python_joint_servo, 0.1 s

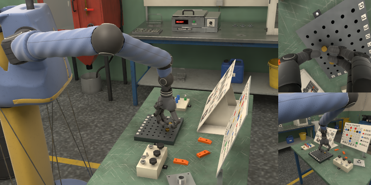R joints 105 30 -125 103 -61 6 23, 757 -162 49, 1 0 -100, -74 67 -1, 18, tips 0 -21 159, 15 19 159, -15 19 160. Torso joints 750. Base. Camera 871 -1678 945, -15 90 -42, 99 14 -6
arm.servo_j([1.829, 0.518, -2.177, 1.800, -1.061, 0.100, 0.410])
arm.gripper.move(0.018)
arm.move_thumb(0.000, -0.021, 0.159)
arm.move_index(0.015, 0.019, 0.159)
arm.move_middle(-0.015, 0.019, 0.160)
torso.move(0.750)
base.move(0.000, 0.000, 0.000)

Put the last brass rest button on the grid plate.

arm.servo_j([1.837, 0.474, -2.152, 1.803, -1.079, 0.125, 0.527])
arm.gripper.move(0.021)
arm.move_thumb(0.000, -0.023, 0.158)
arm.move_index(0.015, 0.021, 0.160)
arm.move_middle(-0.015, 0.021, 0.160)
